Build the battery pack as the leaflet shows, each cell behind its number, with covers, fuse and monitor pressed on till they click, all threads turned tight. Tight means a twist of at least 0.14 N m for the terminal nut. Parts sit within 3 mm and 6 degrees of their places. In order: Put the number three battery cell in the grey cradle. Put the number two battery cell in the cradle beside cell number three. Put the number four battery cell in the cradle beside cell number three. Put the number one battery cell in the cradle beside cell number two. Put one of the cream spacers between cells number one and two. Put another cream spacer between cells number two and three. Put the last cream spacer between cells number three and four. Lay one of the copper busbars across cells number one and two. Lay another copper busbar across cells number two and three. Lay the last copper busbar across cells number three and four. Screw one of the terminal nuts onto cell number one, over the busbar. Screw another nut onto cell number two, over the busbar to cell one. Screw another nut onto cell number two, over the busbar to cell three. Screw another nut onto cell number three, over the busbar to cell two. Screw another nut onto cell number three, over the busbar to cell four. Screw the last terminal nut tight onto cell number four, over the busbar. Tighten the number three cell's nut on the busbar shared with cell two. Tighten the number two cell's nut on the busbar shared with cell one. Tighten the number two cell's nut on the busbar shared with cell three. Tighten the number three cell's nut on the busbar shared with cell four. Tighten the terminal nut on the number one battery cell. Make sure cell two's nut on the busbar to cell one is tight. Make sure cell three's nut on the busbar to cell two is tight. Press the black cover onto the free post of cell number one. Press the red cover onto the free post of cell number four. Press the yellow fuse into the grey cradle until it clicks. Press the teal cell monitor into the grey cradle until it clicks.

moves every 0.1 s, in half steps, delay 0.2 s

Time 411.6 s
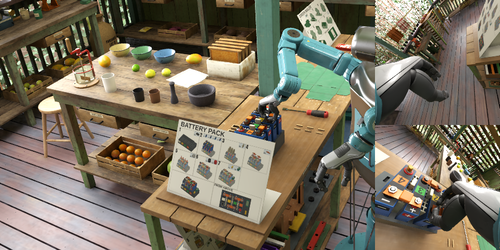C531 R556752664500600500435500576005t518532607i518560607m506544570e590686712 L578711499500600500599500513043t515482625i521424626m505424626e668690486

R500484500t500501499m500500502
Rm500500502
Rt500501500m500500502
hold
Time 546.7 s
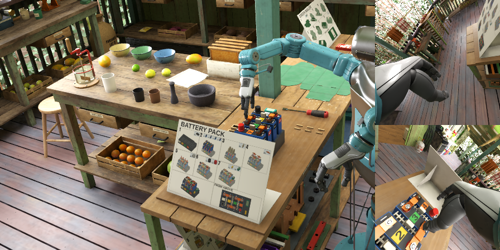C531 R538734658502600496464497407048t515504624i515589625m506543574e596697727 L578711499500600500599500513043t515482625i521424626m505424626e668690486

R594518589502428501500t501516499i501484499m500500498
R576530598503428499500t500502500i500497500m500501500
R556540608503426499500t500501500i500498500m500500501
R532550616501428498500i499505500
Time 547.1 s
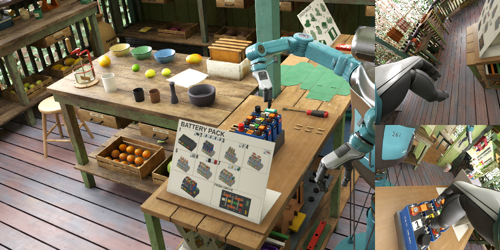C531 R559737675502600498513498401027t516517624i516575625m506543573e607702738 L578711499500600500599500513043t515482625i521424626m505424626e668690486

R509558621501434498500
R494568620502438501500e491514496
R486578614504442502500
R485586602504450502500
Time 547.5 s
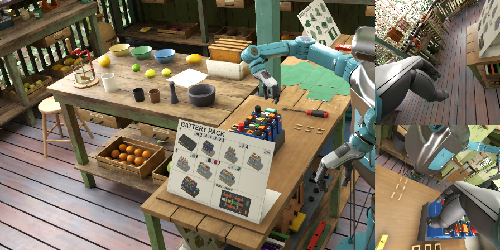C531 R564747699502600499558498418031t515515624i515579625m506543574e611707741 L578711499500600500599500513043t515482625i521424626m505424626e668690486

R488596583503460499500
R491590558503472499500
R496576531502484501500
R498550513
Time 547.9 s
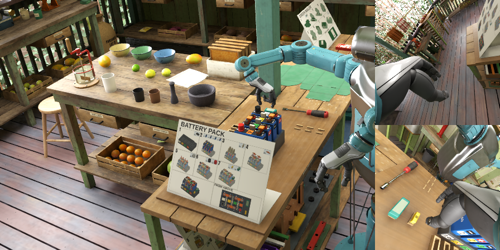C531 R561765718501600499581499441031t515515624i515579625m506543574e607711739 L578711499500600500599500513043t515482625i521424626m505424626e668689486

R501524503
R500506500
R500500500502500501500
hold
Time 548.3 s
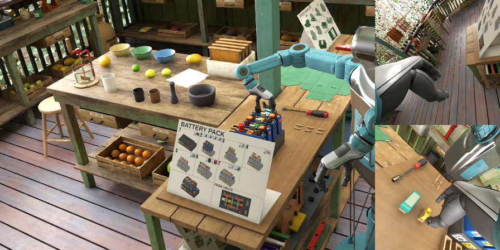C531 R561773721501600500584499445031t515515624i515579625m506543574e606715738 L578711499500600500599500513043t515482625i521424626m505424626e668689486

hold
R497514501
R497530501500498500500
R497536501e492506494
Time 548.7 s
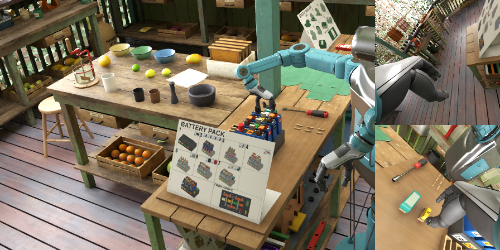C531 R561774721500600501584500445031t515515624i515579625m506543574e606715738 L578711499500600500599500513043t515482625i521424626m505424626e668689486

R499536502e494504495
R500532500
R500528500
R500516500
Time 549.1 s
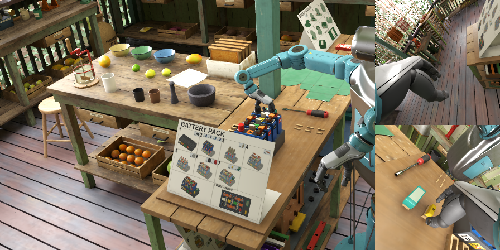C531 R561781721500600501584500446031t515515624i515579625m506543574e605716737 L578711499500600500599500513043t515482625i521424626m505424626e668689486

hold
hold
R500500500
hold
Rt500506500i501495500
